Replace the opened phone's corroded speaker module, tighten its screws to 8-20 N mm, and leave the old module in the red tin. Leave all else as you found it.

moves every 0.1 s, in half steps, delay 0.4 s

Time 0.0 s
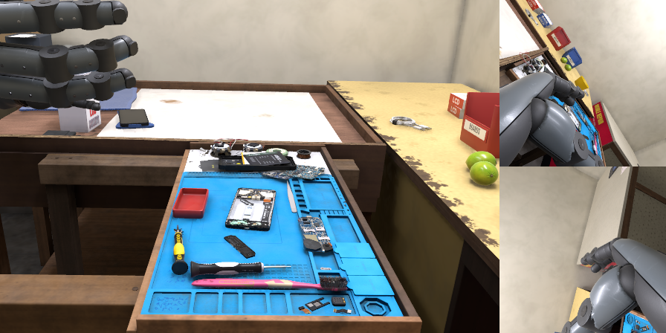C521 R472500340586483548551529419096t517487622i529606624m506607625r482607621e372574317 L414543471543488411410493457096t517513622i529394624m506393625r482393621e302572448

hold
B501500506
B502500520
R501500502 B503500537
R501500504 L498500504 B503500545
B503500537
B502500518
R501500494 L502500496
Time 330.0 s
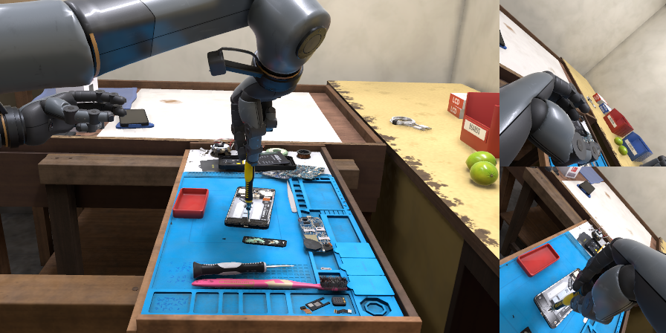C521 R504554412502600502472498596004t517535623i524557625m506554624r486543556e437511345 L447544435600501495495505400043t517483624i526424625m506424625r487460567e388468440

R500498500
hold
Rt501509498
Ri500494498
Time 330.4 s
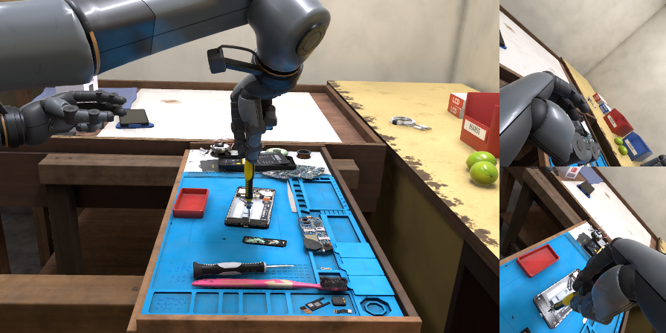C521 R504554412502600502472498596004t517535623i524557625m506554624r486543556e437511345 L447544435600501495495505400043t517483624i526424625m506424625r487460567e388468440

Rt501510497
R499498498
R499496498
R500494500
R500492500m500495498
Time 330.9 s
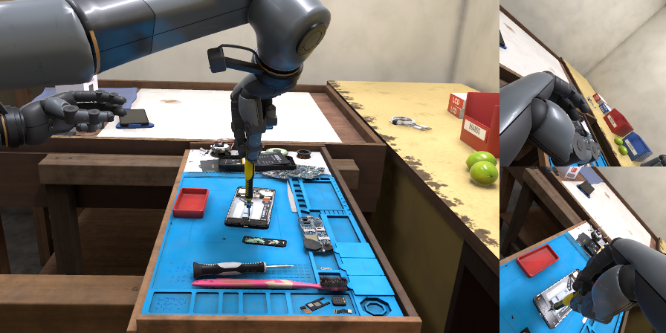C521 R504554412502600502472498596004t517535623i524557625m506554624r486543556e437511345 L447544435600501495495505400043t517483624i526424625m506424625r487460567e388468440

R498492501t501510497
R500490500t501511497
Ri500493498m500495497
hold
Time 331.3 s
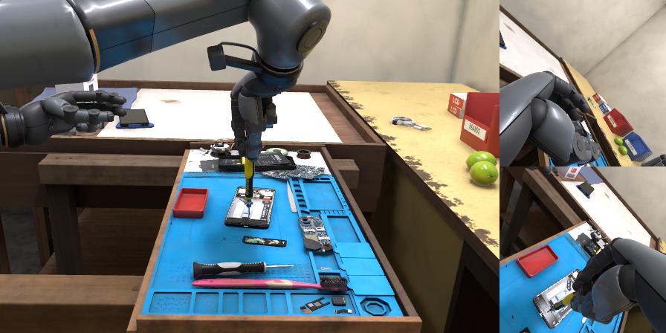C521 R504553412502600502472498596004t517535623i524557625m506554624r486543556e437511345 L447544435600501495495505400043t517483624i526424625m506424625r487460567e388468440

hold
R505496493500530500500
R510494484500562500500e503536403
R511494476500574500500m500494497
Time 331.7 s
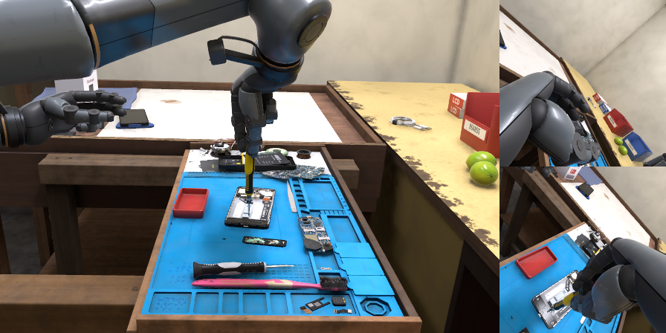C521 R504551412502600502472498596004t517535623i524557625m506554624r486543556e437510345 L447544435600501495495505400043t517483624i526424625m506424625r487460567e388468440

R509496480500574500500t501512496
R510498484503574500500
R510500484503572500500
R511502481500572500500
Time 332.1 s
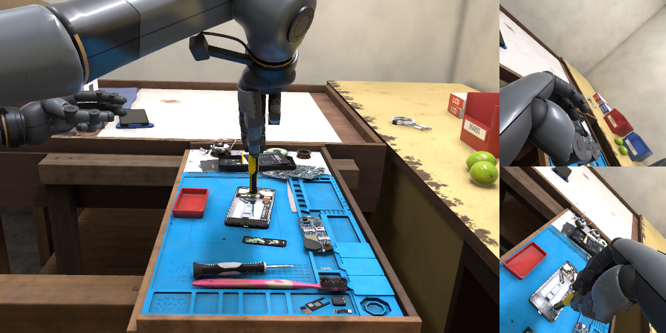C521 R506550409503600501507499600004t517535623i524557625m506554624r486543556e438515330 L447544435600501495495505400043t517483624i526424625m506424625r487460567e388468440

R514504482500574500500
R514506482500576500500
R512506483500570500500
R507502492502544499500
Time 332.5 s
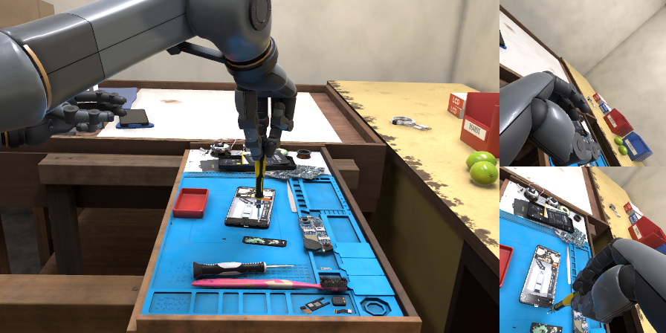C521 R509550405503600500558499582004t517535623i524557625m506554624r486543556e436519320 L447544435600501495495505400043t517483624i526424625m506424625r487460567e388468440

R503500498
hold
hold
hold
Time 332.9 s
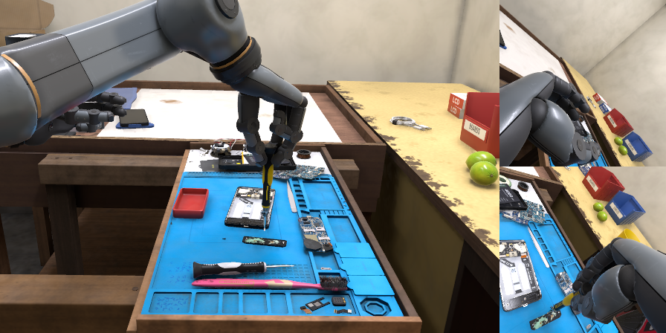C521 R511551402503600499588498547004t517535623i524557625m506554624r486543556e435521319 L447544435600501495495505400043t517483624i526424625m506424625r487460567e388468440

R500504500
R499508498
R499510498
R500508500
hold
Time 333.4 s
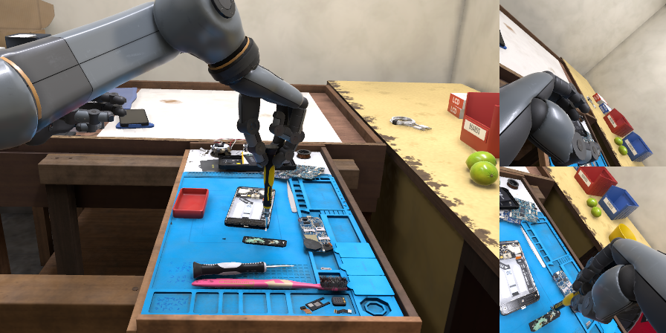C521 R511552402503600499589498546004t517535623i524557625m506554624r486543556e435521319 L447544435600501495495505400043t517483624i526424625m506424625r487460567e388468440

hold
hold
hold
R498502501
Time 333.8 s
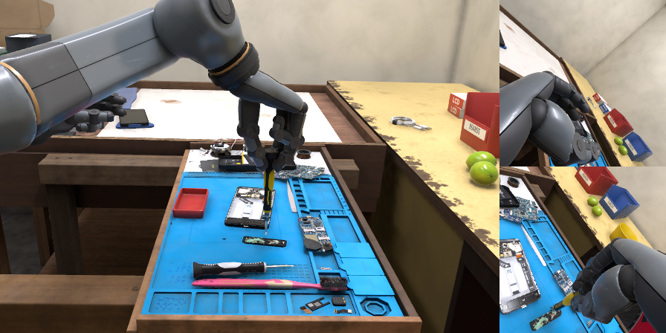C521 R511553402503600499589498546004t517535623i524557625m506554624r486543556e435522319 L447544435600501495495505400043t517483624i526424625m506424625r487460567e388468440

R498504501
R500506500
R500504500
R500504500
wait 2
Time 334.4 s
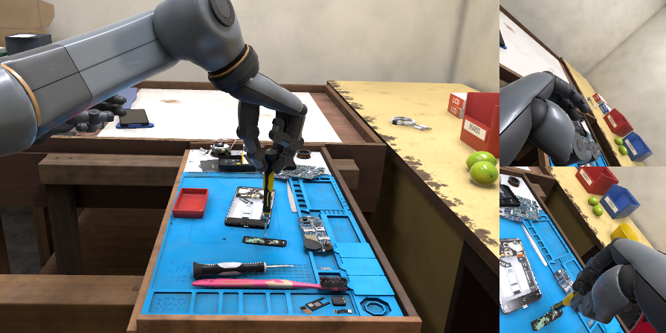C521 R511554402503600499589498546004t517535623i524557625m506554624r486543556e435522319 L447544435600501495495505400043t517483624i526424625m506424625r487460567e388468440

hold
hold
R500500500i500492497
hold
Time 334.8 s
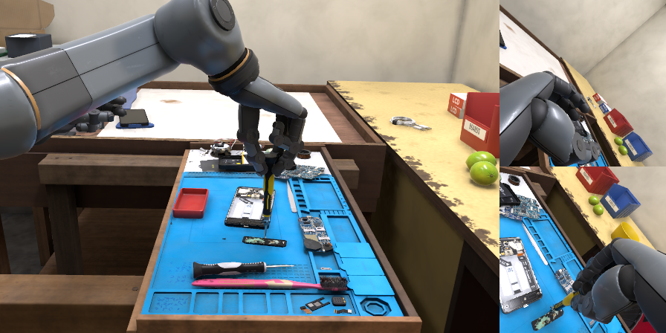C521 R511555402503600499589498546004t517535623i524557625m506554624r486543556e435523319 L447544435600501495495505400043t517483624i526424625m506424625r487460567e388468440

hold
hold
hold
hold
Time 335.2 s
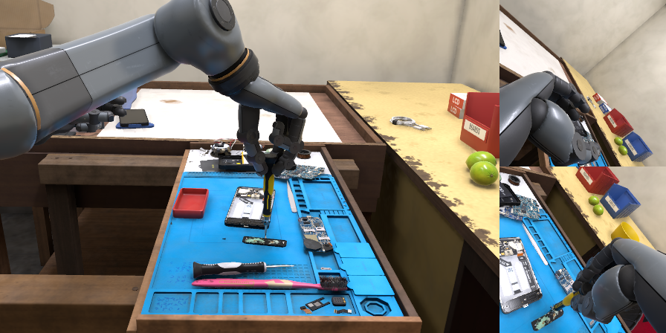C521 R511555402503600499589498546004t517535623i524557625m506554624r486543556e435523319 L447544435600501495495505400043t517483624i526424625m506424625r487460567e388468440

hold
hold
hold
hold
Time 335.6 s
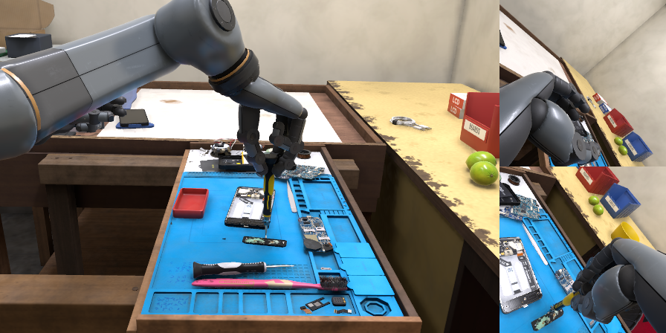C521 R511555402503600499589498546004t517535623i524557625m506554624r486543556e435523319 L447544435600501495495505400043t517483624i526424625m506424625r487460567e388468440

hold
hold
hold
hold
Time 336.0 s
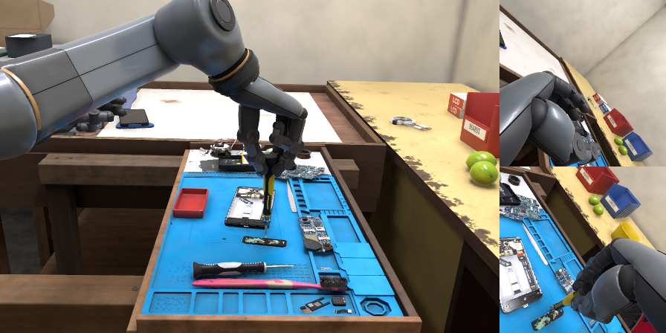C521 R511555402503600499589498546004t517535623i524557625m506554624r486543556e435523319 L447544435600501495495505400043t517483624i526424625m506424625r487460567e388468440

hold
hold
hold
hold
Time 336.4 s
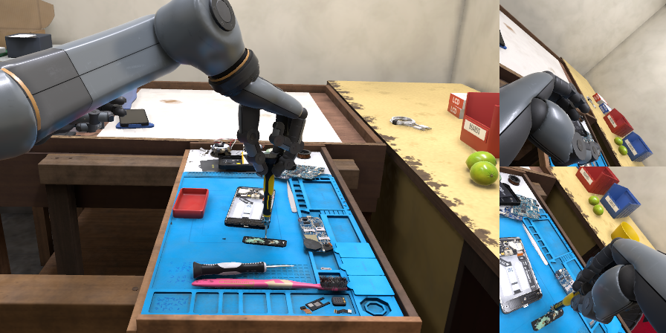C521 R511555402503600499589498546004t517535623i524557625m506554624r486543556e435523319 L447544435600501495495505400043t517483624i526424625m506424625r487460567e388468440

hold
hold
hold
R499498498
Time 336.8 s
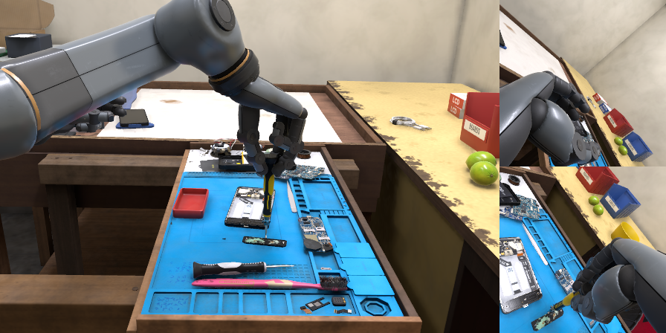C521 R511555402503600499589498546004t517535623i524557625m506554624r486543556e435523319 L447544435600501495495505400043t517483624i526424625m506424625r487460567e388468440

R498498501498500501500
R501500514487500503500
R505504529475500504500
R506504536471500505500
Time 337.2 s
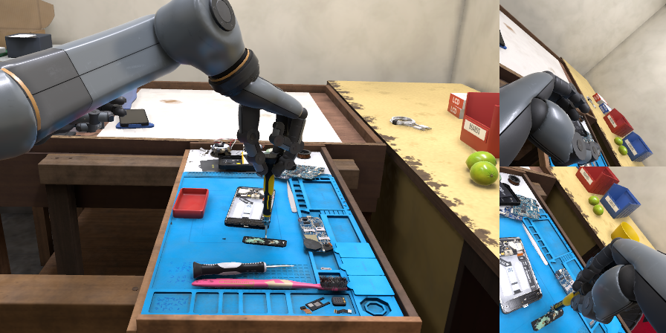C521 R511555402503600499589498546004t517535623i524557625m506554624r486543556e435523319 L447544435600501495495505400043t517483624i526424625m506424625r487460567e388468440

R504504538468500505500
R505506535468500505500
R505508532471500502500
R503504520483500501500
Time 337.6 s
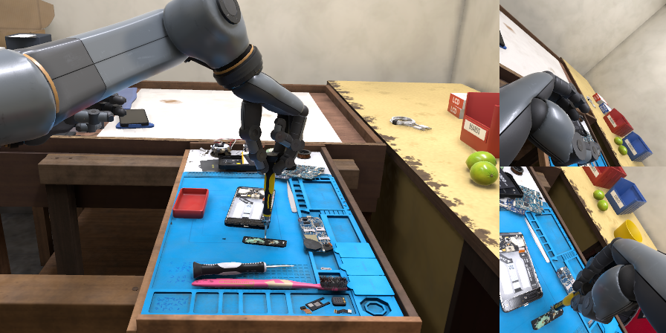C521 R512556406500599484588508546004t517535623i524557625m506554624r486543556e437519330 L447544435600501495495505400043t517483624i526424625m506424625r487460567e388468440

hold
hold
R499500496500500500500
hold
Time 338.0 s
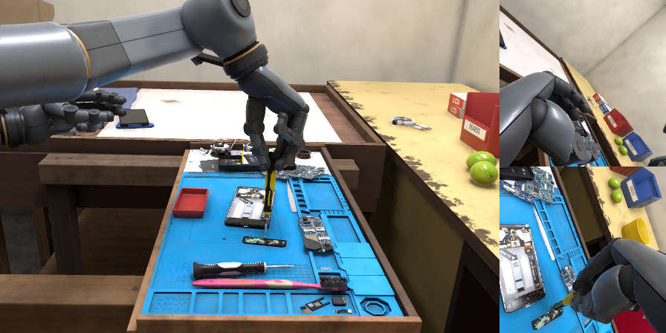C521 R513557412497594465588519544004t517535623i524557625m506554624r486543556e436514347 L447544435600501495495505400043t517483624i526424625m506424625r487460567e388468440

R500500503
Rt500511497m500495498
hold
hold
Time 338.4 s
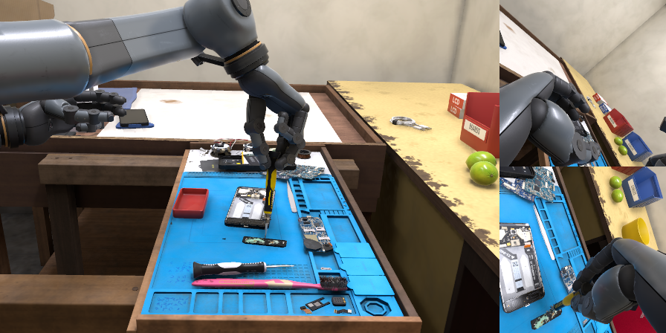C521 R513557411497594465588519543004t517535623i524557625m506554624r486543556e436514347 L447544435600501495495505400043t517483624i526424625m506424625r487460567e388468440

hold
hold
hold
hold
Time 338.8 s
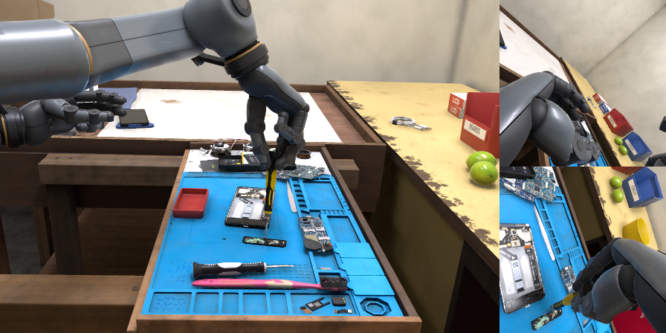C521 R513557412497594465588519543004t516535623i524556625m506554625r486543556e436514348 L447544435600501495495505400043t517483624i526424625m506424625r487460567e388468440

Rt502512496
hold
hold
hold
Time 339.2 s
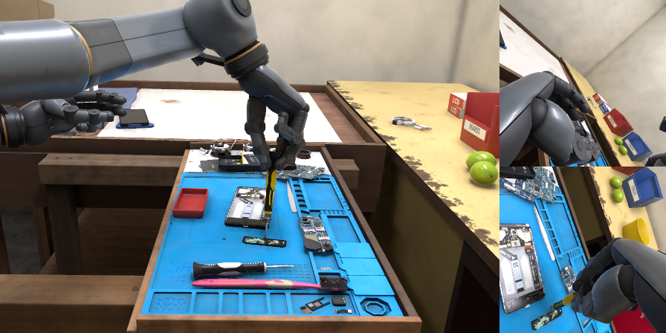C521 R513557412497594465588519543004t516535623i524556625m506554625r486543556e436514348 L447544435600501495495505400043t517483624i526424625m506424625r487460567e388468440

hold
R500496500
R499494498502500499500
R497490490509500498500
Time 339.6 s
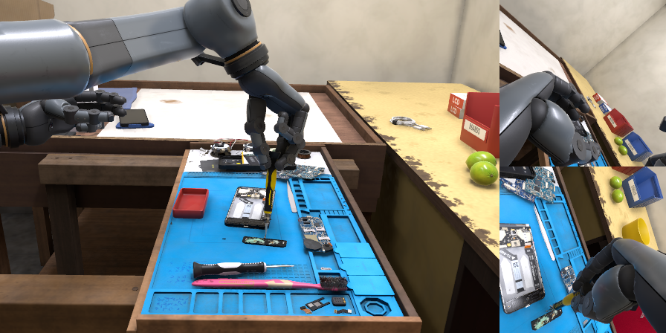C521 R513557412497594465588519543004t516535623i524556625m506554625r486543556e436514348 L447544435600501495495505400043t517483624i526424625m506424625r487460567e388468440

R495486478519500498500e507510438
R495482468528500496500e507510415
R494482464532500495500e499518409
R493486459535500495500
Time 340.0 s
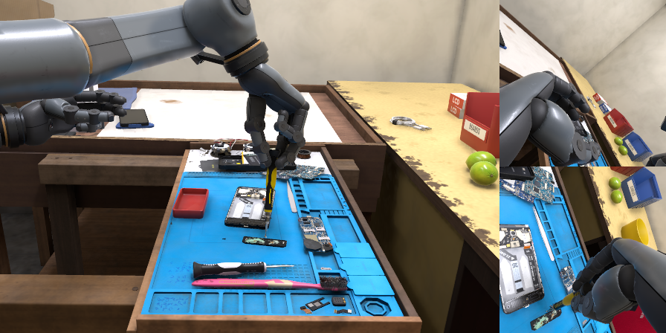C521 R512556411498595468588517544004t516535623i524556625m506554625r486543556e437514345 L447544435600501495495505400043t517483624i526424625m506424625r487460567e388468440

R493490462533500497500
R496496475520500497500
hold
hold
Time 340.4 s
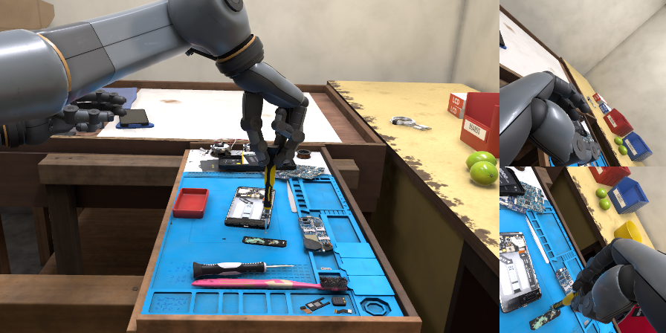C521 R511553404501599489589504546004t516535623i524556625m506554625r486543556e437518326 L447544435600501495495505400043t517483624i526424625m506424625r487460567e388468440

hold
hold
hold
hold
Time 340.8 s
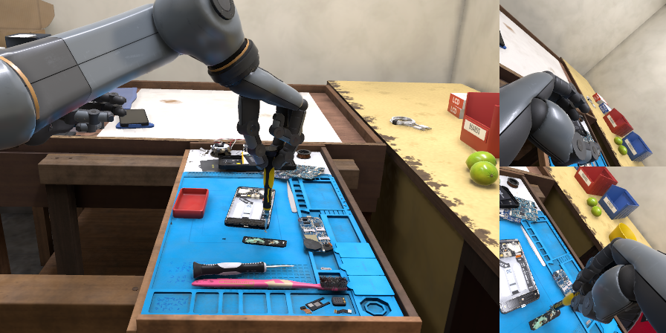C521 R511552402503600499589498546004t516535623i524556625m506554625r486543556e435521319 L447544435600501495495505400043t517483624i526424625m506424625r487460567e388468440

hold
Rt503511496m500494497
hold
hold
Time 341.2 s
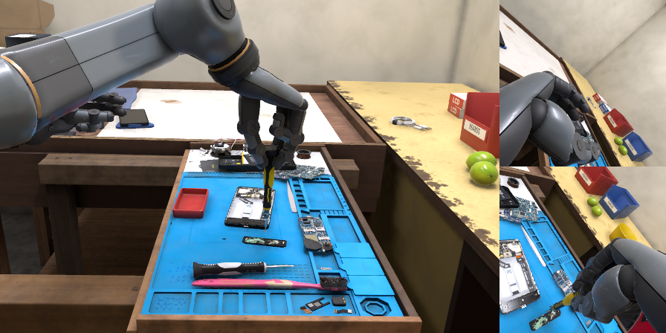C521 R511552402503600498589498546004t516535623i524556625m506554625r486543556e435521319 L447544435600501495495505400043t517483624i526424625m506424625r487460567e388468440

hold
R498500501501522502500
R500502503501542502500
R501502504500550500500
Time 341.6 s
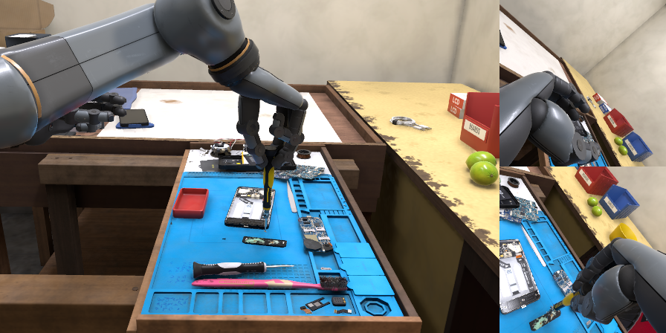C521 R511552402503600498589498546004t517535623i524556625m506553624r486543556e435521319 L447544435600501495495505400043t517483624i526424625m506424625r487460567e388468440

R501502504499552498500
R501502504499552498500
R501502504500552500500
R501502504500552500500
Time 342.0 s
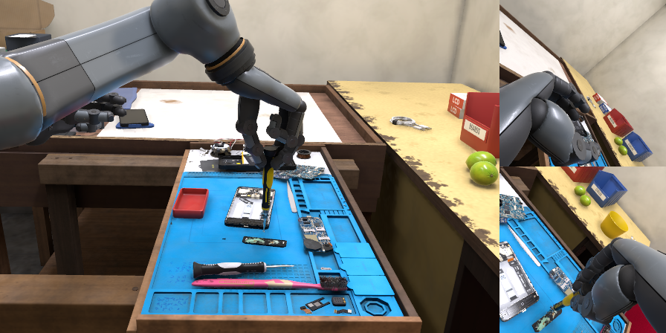C521 R511552402501600498597499523004t517535623i524556625m506553624r486543556e436522323 L447544435600501495495505400043t517483624i526424625m506424625r487460567e388468440

R501502504500546500500e502492544
R500502503499528498500
hold
R500500500500502500500
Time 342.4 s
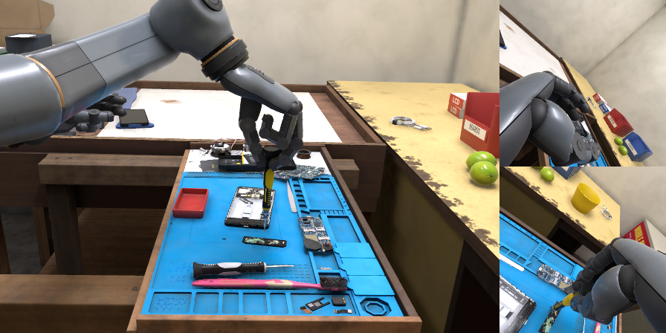C521 R511553403501600498599499484004t517535623i524556625m506553624r486543556e436522333 L447544435600501495495505400043t517483624i526424625m506424625r487460567e388468440

hold
hold
R499502498
R498504494
